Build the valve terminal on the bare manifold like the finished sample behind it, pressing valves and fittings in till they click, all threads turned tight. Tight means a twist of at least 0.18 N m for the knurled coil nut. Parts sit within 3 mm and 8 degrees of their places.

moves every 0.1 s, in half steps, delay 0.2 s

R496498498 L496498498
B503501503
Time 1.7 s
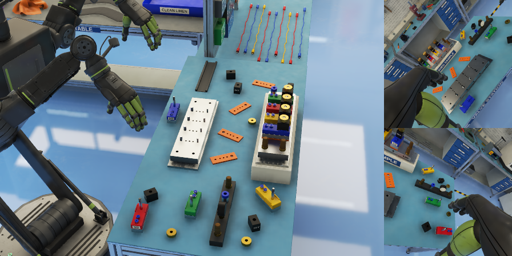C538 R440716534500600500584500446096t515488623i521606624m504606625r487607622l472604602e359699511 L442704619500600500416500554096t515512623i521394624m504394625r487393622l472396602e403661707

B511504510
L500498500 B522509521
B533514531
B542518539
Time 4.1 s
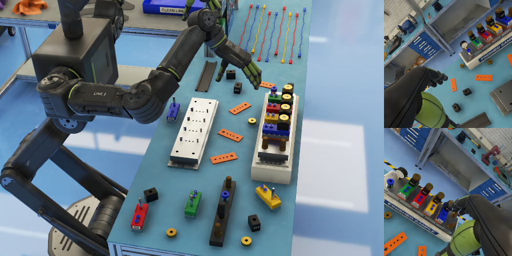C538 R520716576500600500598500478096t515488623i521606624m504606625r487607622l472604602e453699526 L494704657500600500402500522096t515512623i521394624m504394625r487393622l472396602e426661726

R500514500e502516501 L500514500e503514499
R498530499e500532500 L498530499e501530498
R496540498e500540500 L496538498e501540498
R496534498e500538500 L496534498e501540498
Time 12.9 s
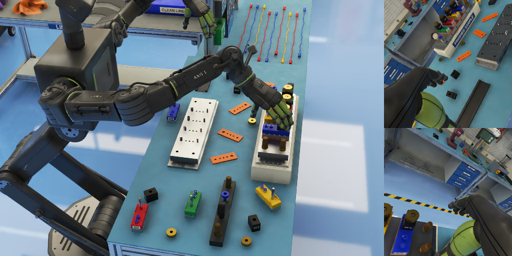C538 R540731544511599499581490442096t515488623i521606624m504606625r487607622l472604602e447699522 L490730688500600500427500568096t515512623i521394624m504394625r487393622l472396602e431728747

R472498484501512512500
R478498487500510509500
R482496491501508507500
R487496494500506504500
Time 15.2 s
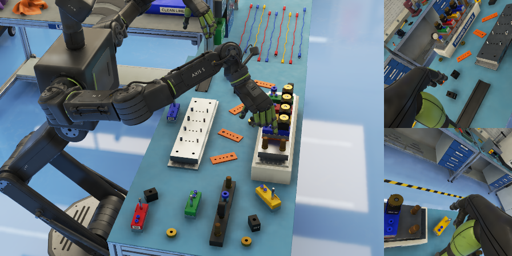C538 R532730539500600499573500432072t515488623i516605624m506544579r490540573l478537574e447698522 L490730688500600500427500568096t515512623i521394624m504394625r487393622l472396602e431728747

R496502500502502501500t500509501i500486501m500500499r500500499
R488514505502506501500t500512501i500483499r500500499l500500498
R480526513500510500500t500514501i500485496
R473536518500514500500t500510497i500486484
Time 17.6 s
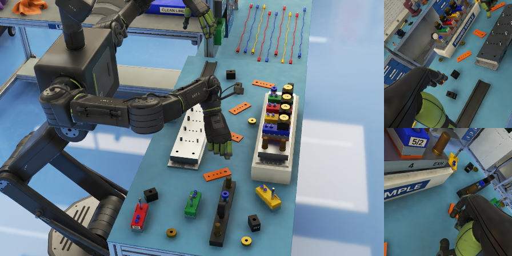C538 R508776561500600500528500404027t516518606i516576607m506544574r490540566l479539560e454711527 L490730688500600500427500568096t515512623i521394624m504394625r487393622l472396602e431728747

R493488479501498498500t501509500i501491500
R484478456501494498500t501511500i501488500
R476468430500492500500i501488500
R473462415498490499500t501506500i501490500
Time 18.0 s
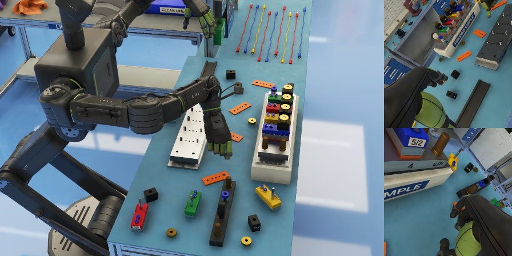C538 R507774558500600501529501404021t517522606i517572608m506544574r490540566l479539560e451709523 L490730688500600500427500568096t515512623i521394624m504394625r487393622l472396602e431728747

R474468418498488499500i500495500e442480436
R476480435500490500500t500505500i500496500e452486452
R486490462t500503500i500499500
R495502484t500504497i502490496m500500499r500500499l500500499
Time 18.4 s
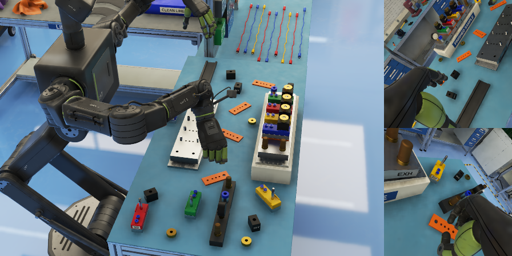C538 R502768541501600500536500407007t518530606i518561608m506544574r490540566l479539560e439706509 L490730687500600500427500568096t515512623i521394624m504394625r487393622l472396602e431728747

R497516496t500499500i500499500m500500501r500500501l501500500
R498526499t500505497i501494497m500500499r500500499l500500499
R498518499t502516493i502488493m500500497r500500497l500500498
Rt500503499i500499499m500500499r500500499l500499500
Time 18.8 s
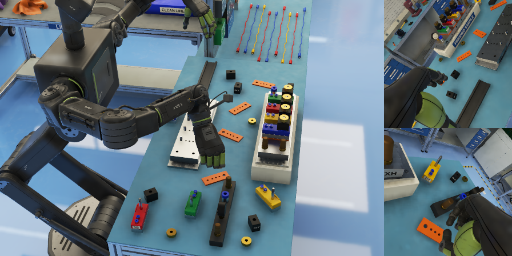C538 R501769538500600500537500407001t518534605i519556606m506543574r490540566l479539559e438707508 L490730688500600500427500568096t515512623i521394624m504394625r487393622l472396602e431728747

Rt500497502i499506503m500500501r500500501l500500501
Rt499495503
R498500499
R496504498m500500501
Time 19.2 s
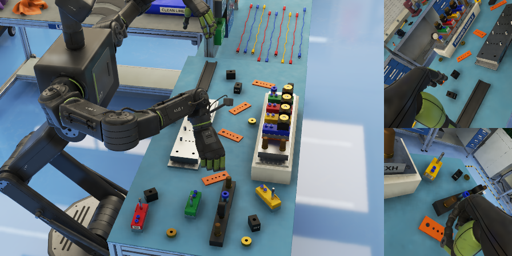C538 R501771538500600500537500407000t518537604i519556606m506543573r490540565l478539559e439708508 L490730688500600500427500568096t515512623i521394624m504394625r487393622l472396602e431728747

R495508497
R493508496
R496508496
R496510496
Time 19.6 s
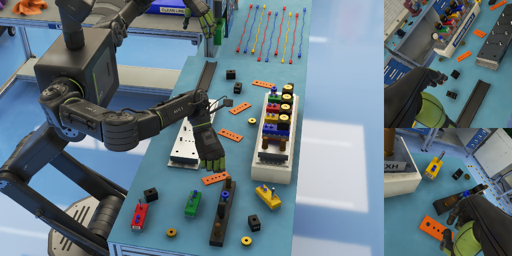C538 R501773538500600500537500407001t517535606i519558607m506543574r490540566l478539560e438709507 L490730688500600500427500568096t515512623i521394624m504394625r487393622l472396602e431728747

R495510497
R495510497
R496510496
R496510496
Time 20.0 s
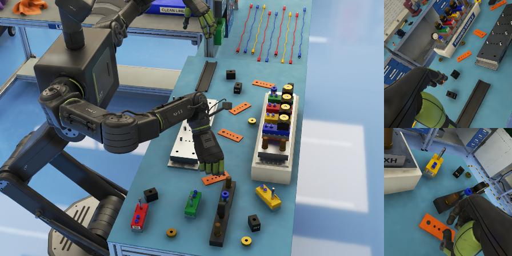C538 R500775537500600500537500407001t517535606i519558607m506543574r490540566l478539560e438710507 L490730688500600500427500568096t515512623i521394624m504394625r487393622l472396602e431728747

R496508498
R496508498
R496510498
R496510498
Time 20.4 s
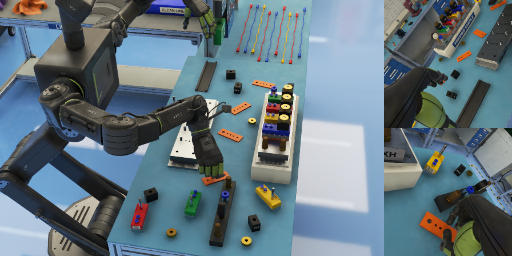C538 R500777537500600500537500407001t517535606i519558607m506543574r490540566l478539560e438711507 L490730688500600500427500568096t515512623i521394624m504394625r487393622l472396602e431728747

R496510498
R498510499
R498510499
R498508499500500500500
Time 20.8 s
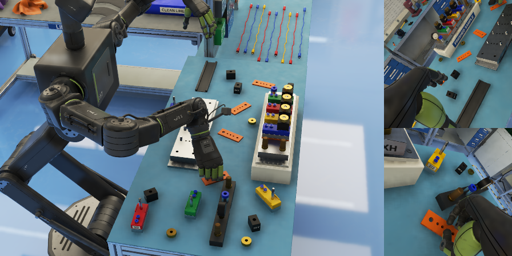C538 R499780537500600500537500407001t517535606i519558607m506543574r490540566l478539560e439713507 L490730688500600500427500568096t515512623i521394624m504394625r487393622l472396602e431728747

R498508499
R498510499e503498504
R498498499
Re497502496
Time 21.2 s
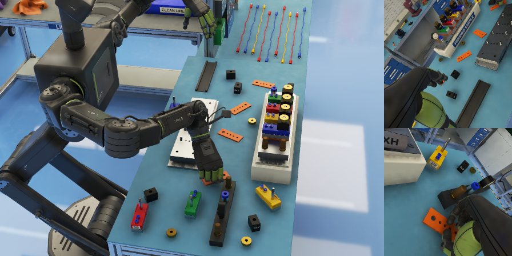C538 R500782537500600500537500407001t517535606i519558607m506543574r490540566l478539560e439713507 L490730688500600500427500568096t515512623i521394624m504394625r487393622l472396602e431728747

Ri499501501
hold
hold
hold
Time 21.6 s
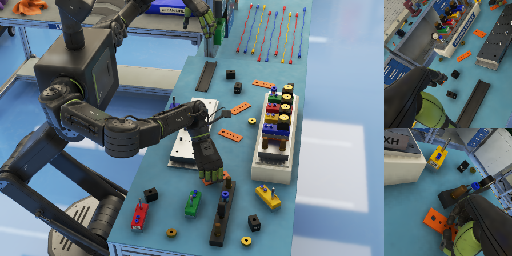C538 R500782537500600500537500407001t517535606i518558607m506543574r490540566l478539560e439713507 L490730688500600500427500568096t515512623i521394624m504394625r487393622l472396602e431728747

R489500499
R479502501
R475502501
R477500502
R485500499
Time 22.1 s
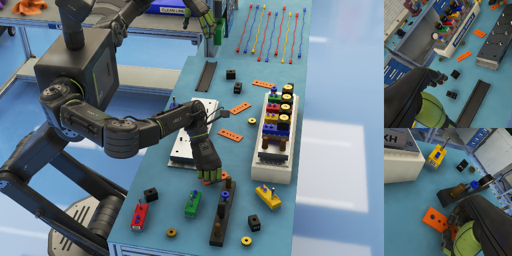C538 R497782537500600500537500407001t517535606i518558607m506543574r490540566l478539560e438713506 L490730688500600500427500568096t515512623i521394624m504394625r487393622l472396602e431728747

Rt500494500i499508501
R498492499t499486499i497520500
R501482498t499485500i497523499
R505480498t499488501i498514499
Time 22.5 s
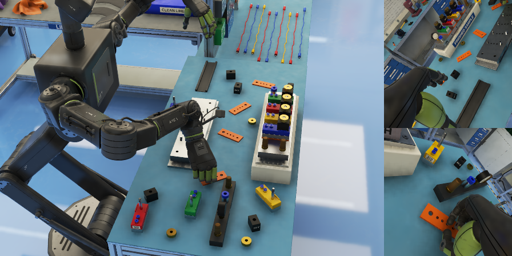C538 R495782537500600500537500407005t517532606i518562608m506543574r490540566l478539560e437713505 L490730688500600500427500568096t515512623i521394624m504394625r487393622l472396602e431728747

R508486497t500495501i500502500
R505492498t500498500i501496500
hold
Ri500498500
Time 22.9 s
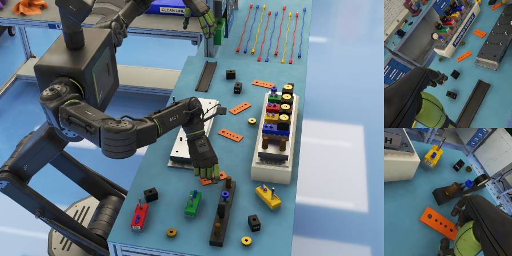C538 R496779537500600500537500407027t516519607i516579607m506543574r490540566l478539560e437712506 L490730688500600500427500568096t515512623i521394624m504394625r487393622l472396602e431728747

hold
hold
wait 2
R504480497t501511500i501488500
R509464495
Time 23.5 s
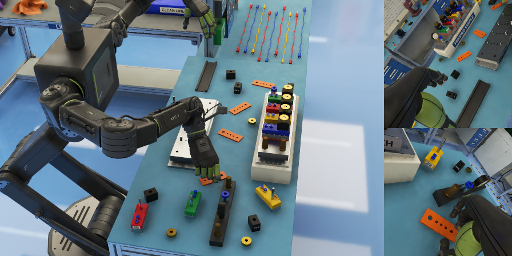C538 R497779537500600500537500407026t516518606i516576607m506543574r490540566l478539560e437712506 L490730688500600500427500568096t515512623i521394624m504394625r487393622l472396602e431728747

R507470495t501510500i501488500
R504484496i501495500
Rt500502500i500495500
Rt500504500i500495500
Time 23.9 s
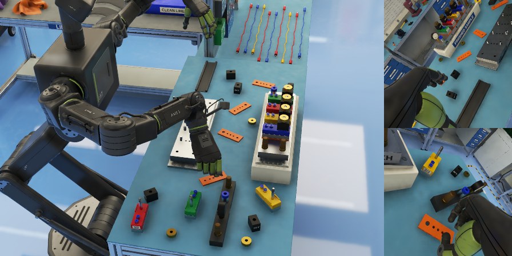C538 R499773537500600500537500407009t517530606i518563608m506543574r490540566l478539560e437710506 L490730688500600500427500568096t515512623i521394624m504394625r487393622l472396602e431728747

R498502499t500502499i501496499
R498506499t501510495i503486493m500500498r500500498l501500498
R498522499t500502500i500499500m499500500r500500501l501500500
R498534499t500505498i500495498m500500499r500500499
